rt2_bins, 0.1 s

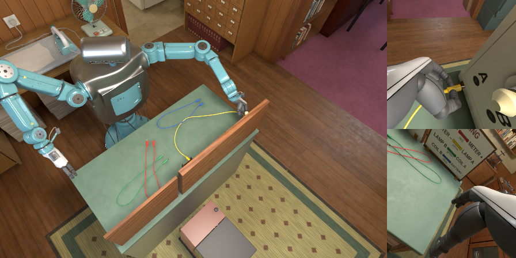R 320 -469 154, 0 0 -100, 100 0 0, 96, tips 15 -12 123, 21 106 124, 4 106 125. L 698 448 106, 65 -39 -66, -2 -87 50, 1, tips 18 -34 106, 19 -56 108, 6 -45 63. Base. Camera 1040 -358 1294, -35 38 -86, 69 73 4

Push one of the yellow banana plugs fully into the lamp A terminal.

0 128 128 128 128 128 128 0 128 128 128 128 128 128 128 128 128 128 128 128 128 128 128 255 128 129 129 128 127 129 128 128 128 128 128 128
